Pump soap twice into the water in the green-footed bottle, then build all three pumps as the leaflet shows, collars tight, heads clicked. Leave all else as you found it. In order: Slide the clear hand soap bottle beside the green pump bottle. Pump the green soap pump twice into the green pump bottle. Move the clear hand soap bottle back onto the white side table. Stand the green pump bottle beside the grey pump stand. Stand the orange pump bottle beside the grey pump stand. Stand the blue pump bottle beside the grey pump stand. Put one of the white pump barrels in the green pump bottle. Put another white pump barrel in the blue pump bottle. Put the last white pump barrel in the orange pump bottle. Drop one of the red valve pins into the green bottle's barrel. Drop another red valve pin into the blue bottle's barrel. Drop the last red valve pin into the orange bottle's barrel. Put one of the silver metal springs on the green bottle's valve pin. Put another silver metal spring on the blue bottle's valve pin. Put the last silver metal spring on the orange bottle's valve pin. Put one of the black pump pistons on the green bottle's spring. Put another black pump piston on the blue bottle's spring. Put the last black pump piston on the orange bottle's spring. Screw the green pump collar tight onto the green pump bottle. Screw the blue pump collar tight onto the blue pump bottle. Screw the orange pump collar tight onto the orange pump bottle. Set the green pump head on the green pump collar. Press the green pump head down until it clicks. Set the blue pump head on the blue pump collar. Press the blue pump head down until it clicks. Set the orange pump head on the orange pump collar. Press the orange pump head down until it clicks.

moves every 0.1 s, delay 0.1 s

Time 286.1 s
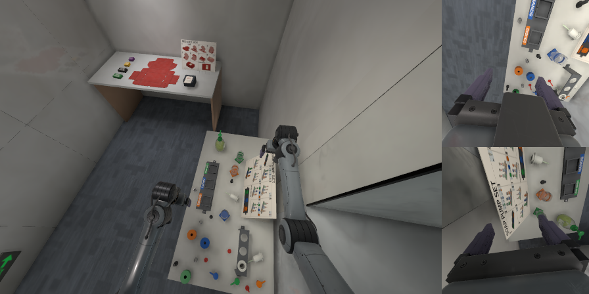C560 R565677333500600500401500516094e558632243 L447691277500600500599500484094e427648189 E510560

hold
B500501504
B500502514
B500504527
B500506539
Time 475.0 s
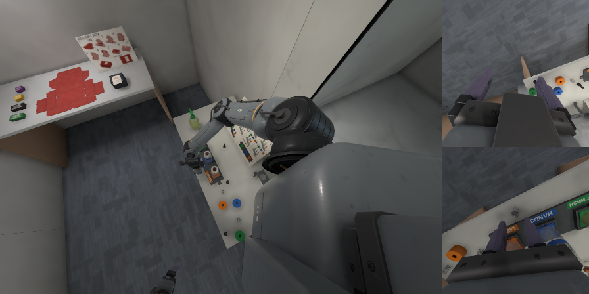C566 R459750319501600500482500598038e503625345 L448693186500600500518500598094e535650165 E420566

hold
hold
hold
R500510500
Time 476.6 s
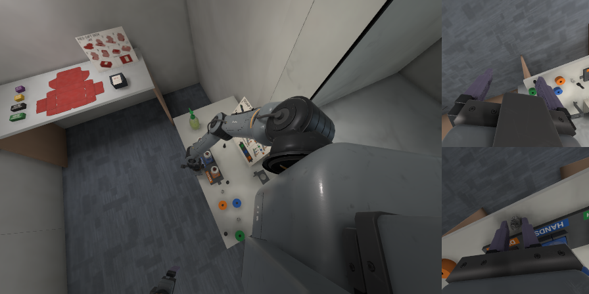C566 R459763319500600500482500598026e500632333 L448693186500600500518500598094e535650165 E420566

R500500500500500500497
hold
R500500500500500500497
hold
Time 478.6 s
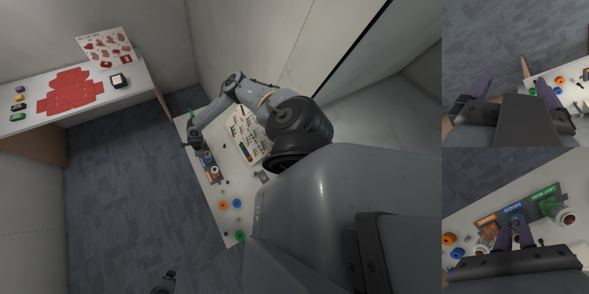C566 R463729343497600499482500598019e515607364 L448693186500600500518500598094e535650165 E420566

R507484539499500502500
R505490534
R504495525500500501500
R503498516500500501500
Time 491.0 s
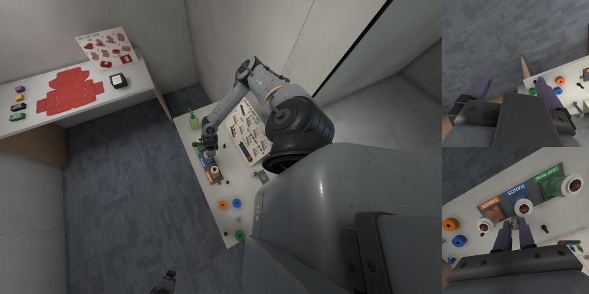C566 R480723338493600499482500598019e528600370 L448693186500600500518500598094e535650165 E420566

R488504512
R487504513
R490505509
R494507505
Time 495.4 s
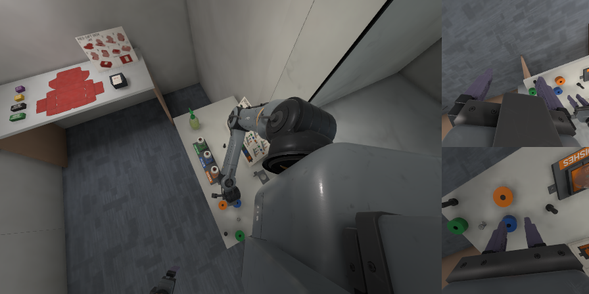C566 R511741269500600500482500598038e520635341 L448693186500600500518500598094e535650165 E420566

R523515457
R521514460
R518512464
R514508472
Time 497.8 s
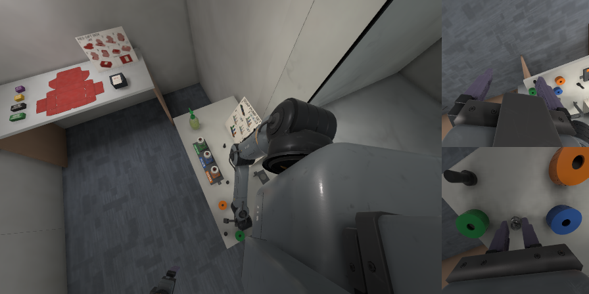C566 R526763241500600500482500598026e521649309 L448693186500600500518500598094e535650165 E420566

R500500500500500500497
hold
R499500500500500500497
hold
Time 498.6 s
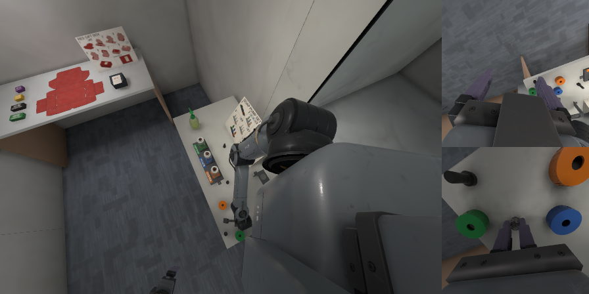C566 R525763241500600500482500598019e521649309 L448693186500600500518500598094e535650165 E420566

hold
R500489500
R499479502
R496477508
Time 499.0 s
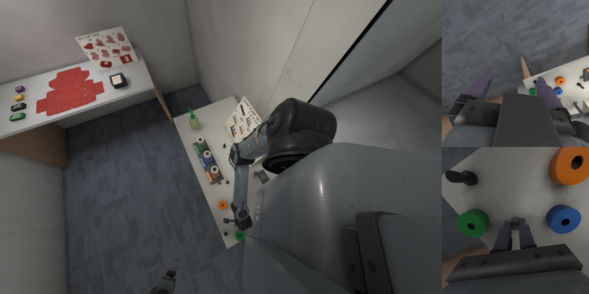C566 R526761241500600500482500598019e520649310 L448693186500600500518500598094e535650165 E420566

R493479514
R490481522
R487483529500500501500
R482482536
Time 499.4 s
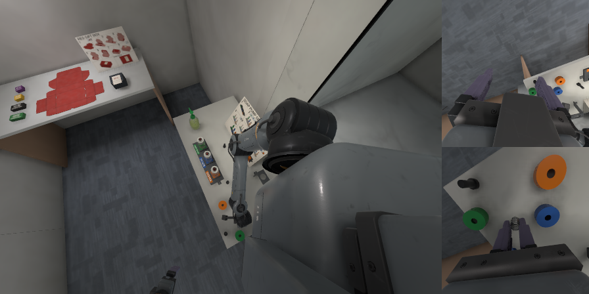C566 R523751247500600500482500598019e520646321 L448693186500600500518500598094e535650165 E420566

R480480541500500501500
R479479544
R480479544500500501500
R479479543499500502500
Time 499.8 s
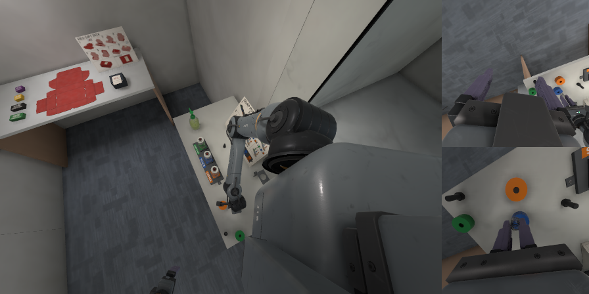C566 R514742264498600500482500598019e518637338 L448693186500600500518500598094e535650165 E420566

R479479543
R479479543500500501500
R479479543
R479478543500500501500
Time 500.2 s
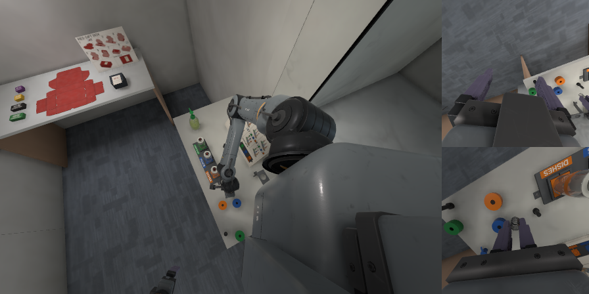C566 R504732286496600499482500598019e520620357 L448693186500600500518500598094e535650165 E420566

R480479542
R482482538500500501500
R485484532500500501500
R489489523
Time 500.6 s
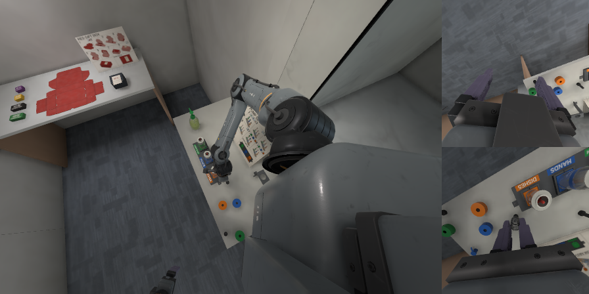C566 R496724302494600499482500598019e523610364 L448693186500600500518500598094e535650165 E420566

R493495516
R495501508500500501500
R497505503
R499506500
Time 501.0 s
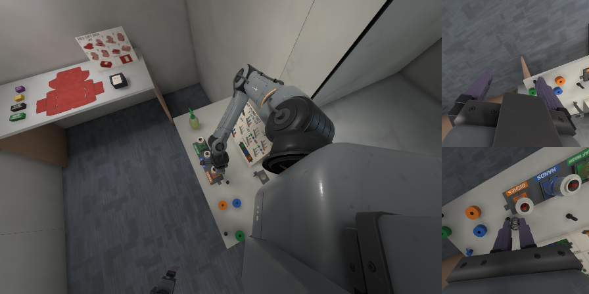C566 R493721310493600499482500598019e525605367 L448693186500600500518500598094e535650165 E420566

R500504500
R501503501
hold
R500501500
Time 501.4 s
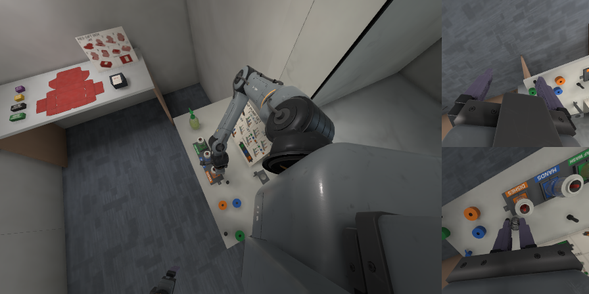C566 R493723310493600499482500598019e525606367 L448693186500600500518500598094e535650165 E420566

hold
hold
hold
R494502506
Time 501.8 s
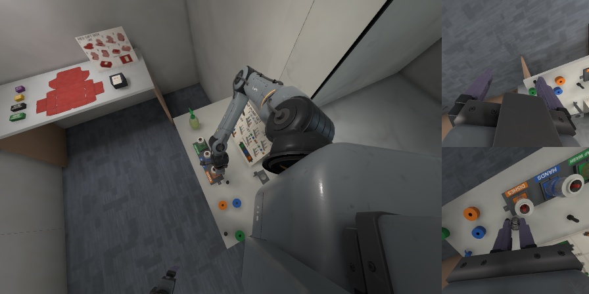C566 R493723310493600499482500598019e525606367 L448693186500600500518500598094e535650165 E420566

R488504512
R486504513
R489504510
R494507505
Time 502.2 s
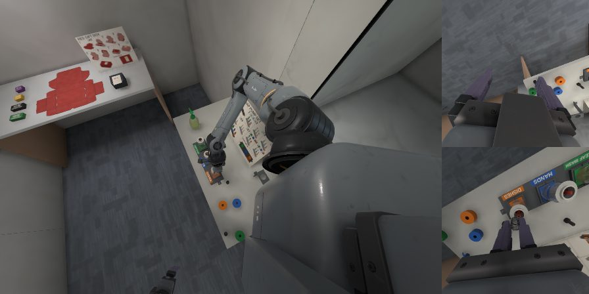C566 R489724314493600499482500598019e524606367 L448693186500600500518500598094e535650165 E420566

R498509502
R500509500
R500508500
hold
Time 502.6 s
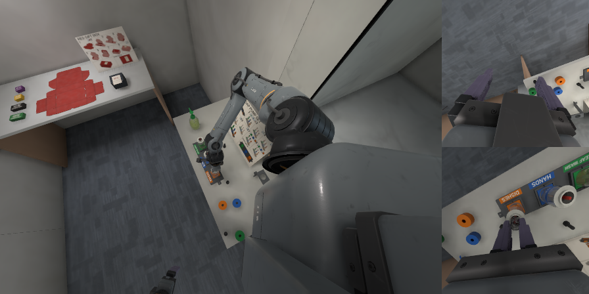C566 R487728316493600499482500598019e523607366 L448693186500600500518500598094e535650165 E420566

R500501500
hold
hold
R500504500500500498500
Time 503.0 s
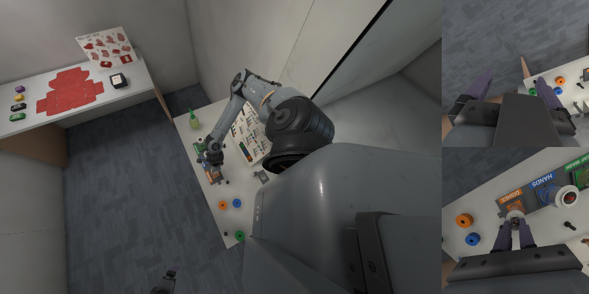C566 R487729316493600499482500598019e522608365 L448693186500600500518500598094e535650165 E420566

R500507500501500496500
R499508499501500495500
R499508500501500496514
R500504500500500498500
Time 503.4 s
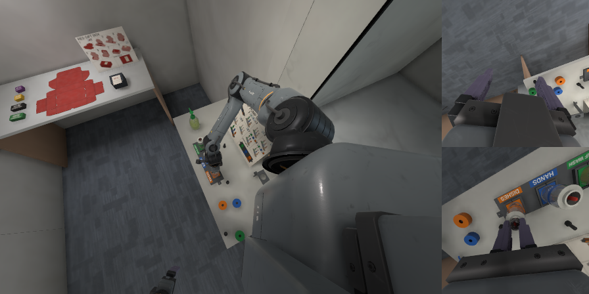C566 R487732316498600500482500598019e520610363 L448693186500600500518500598094e535650165 E420566

hold
hold
R500500500
hold
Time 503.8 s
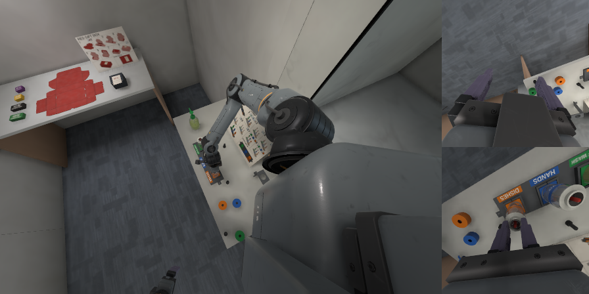C566 R487733316500600499482500598032e519611363 L448693186500600500518500598094e535650165 E420566

hold
hold
R500491501
R501482502500500500497
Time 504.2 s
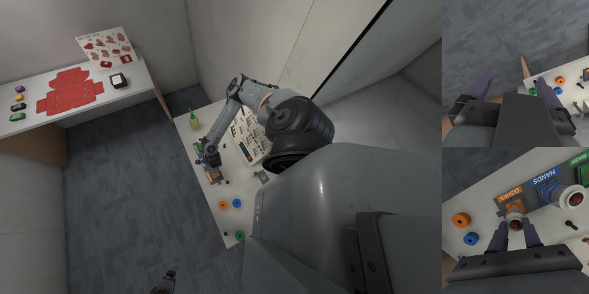C566 R487733316500600499482500598033e519611363 L448693186500600500518500598094e535650165 E420566

R502483509
R505489516
R508496523
R509504530
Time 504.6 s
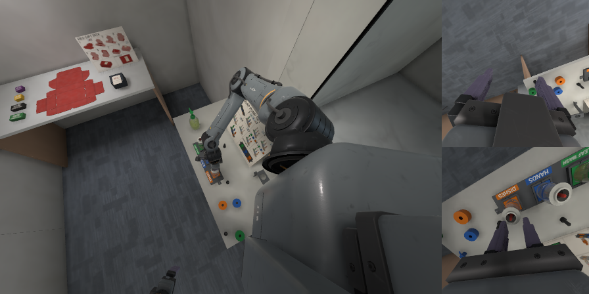C566 R488726319500600500482500598030e522606366 L448693186500600500518500598094e535650165 E420566

R512513537
R515518542
R516520545
R515521546
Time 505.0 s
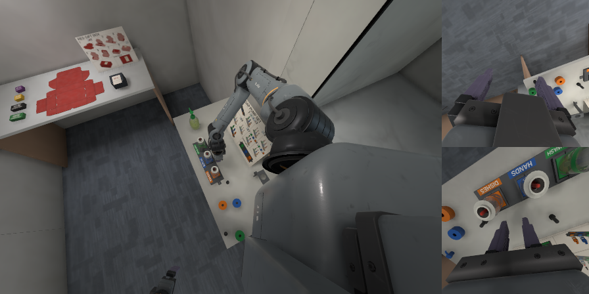C566 R493731335500600499482501598030e528602369 L448693186500600500518500598094e535650165 E420566

R515521546e503500500
R515520546
R514519543501500500500
R514517538
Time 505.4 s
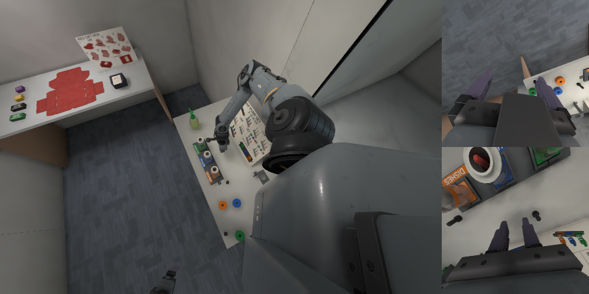C566 R500740356500600499482501598030e530602369 L448693186500600500518500598094e535650165 E420566

R509512528
R505507521
R503504510
R502503503
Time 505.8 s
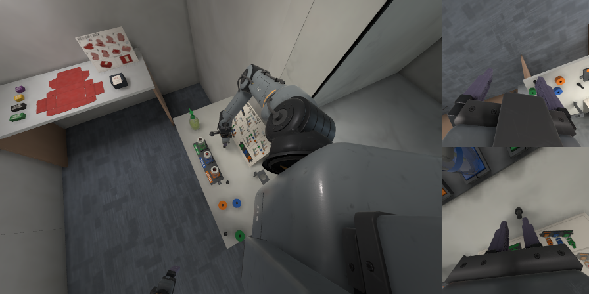C566 R504746369500600500482500598030e530605368 L448693186500600500518500598094e535650165 E420566

hold
hold
R500500500
hold
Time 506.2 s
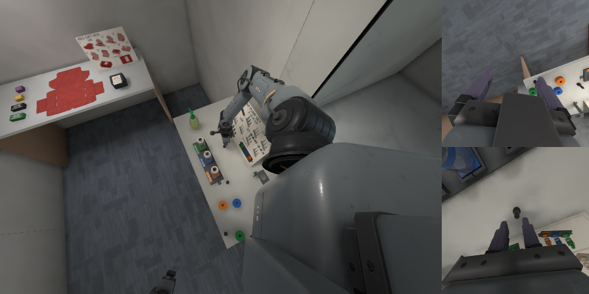C566 R505747370500600500482500598030e530606368 L448693186500600500518500598094e535650165 E420566

R500502500
R500509501
R499517502
R499519501
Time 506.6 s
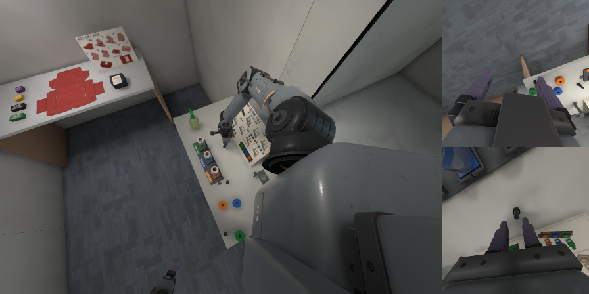C566 R505749370500600500482500598030e530607367 L448693186500600500518500598094e535650165 E420566

R499517501
R500514501
R500512501500500500495
R500512500
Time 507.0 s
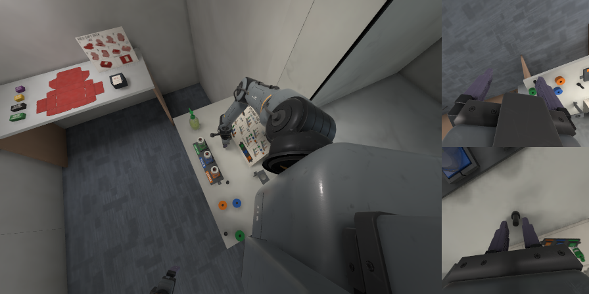C566 R505756371500600500482500598030e527615362 L448693186500600500518500598094e535650165 E420566

R500511500
R500506500
R500502500
R500500500500500500494
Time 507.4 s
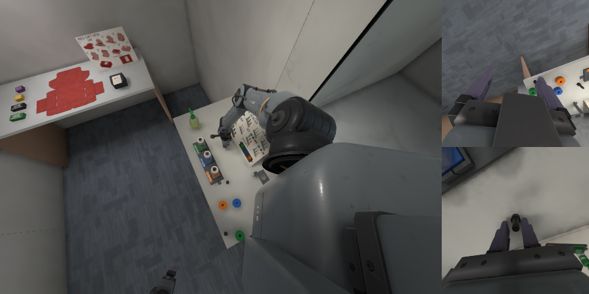C566 R505761371500600500482500598026e525619359 L448693186500600500518500598094e535650165 E420566

hold
R500500500500500500495
hold
R500500500500500500495
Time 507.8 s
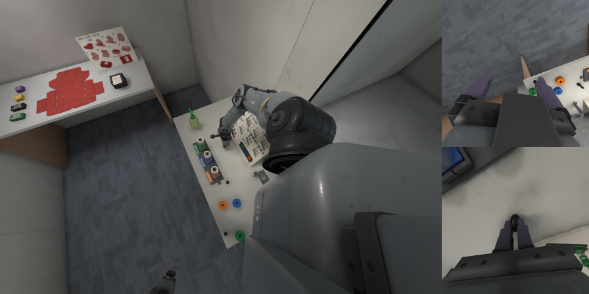C566 R505761371500600500482500598015e525619359 L448693186500600500518500598094e535650165 E420566

hold
hold
hold
R500500500500500500496
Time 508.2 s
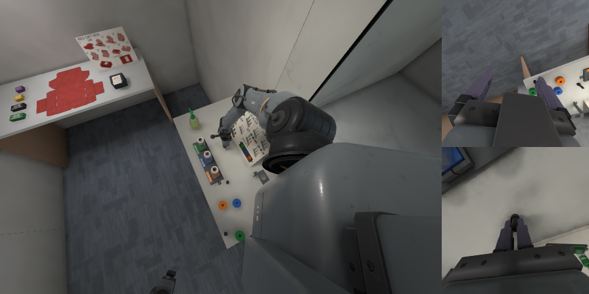C566 R505761371500600500482500598013e525619359 L448693186500600500518500598094e535650165 E420566

hold
hold
R499489500
R498479501500500501500
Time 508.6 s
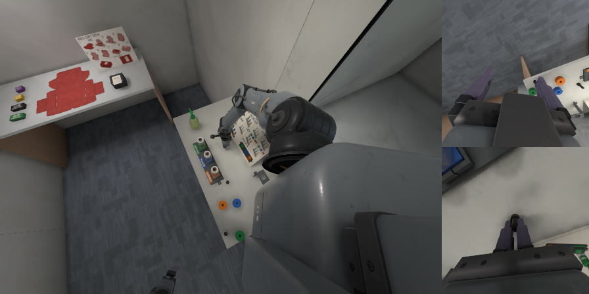C566 R505761371500600500482500598013e525619359 L448693186500600500518500598094e535650165 E420566

R493473504500500502500
R487473502499500503500
R478472503498500505500
R472472505498500506500
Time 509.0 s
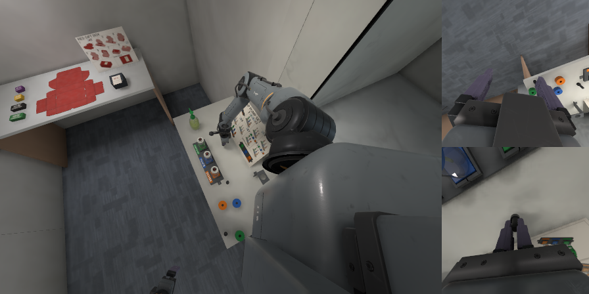C566 R501750372497600500482500598013e529609366 L448693186500600500518500598094e535650165 E420566

R467469507498500508500
R464466506498500509500
R464466507498500509500
R464468506498500509500
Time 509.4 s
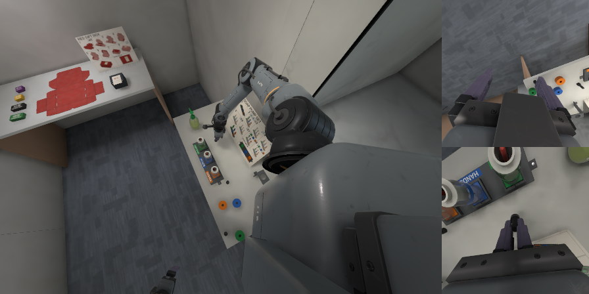C566 R488736374486599497482500598013e531599371 L448693186500600500518500598094e535650165 E420566

R469473506499500507500
R473478505499500506500
R477483504499500506500
R482487504499500505500
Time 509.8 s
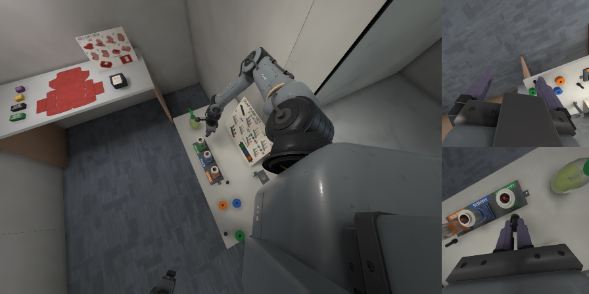C566 R473723377475597495482500598013e532593373 L448693186500600500518500598094e535650165 E420566

R490494502
R497501501
R500504499
hold
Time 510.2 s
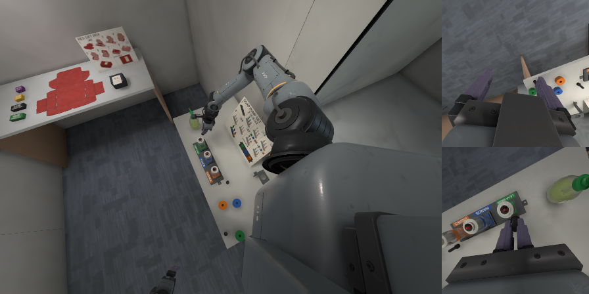C566 R468720378470595494482500598013e532592373 L448693186500600500518500598094e535650165 E420566

R500501500
hold
hold
hold
